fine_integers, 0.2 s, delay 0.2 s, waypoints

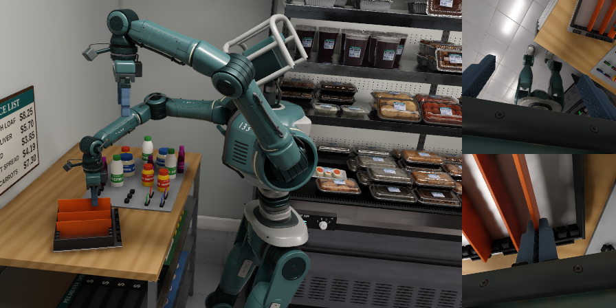R 555 -224 76, -3 0 -100, -2 -100 0, 3. L 481 124 521, 0 0 -100, 0 -100 0, 110. Base. Camera 573 1338 850, -29 -89 -35, -96 28 7
55502,-22370,7648,-31368,271,431,315,48067,12384,52051,31413,4,9,11000,0,0,0

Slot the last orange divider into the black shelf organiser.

55451,-22339,5342,-31409,257,2,0,48068,12401,51933,31412,3,4,11000,-25,12,0
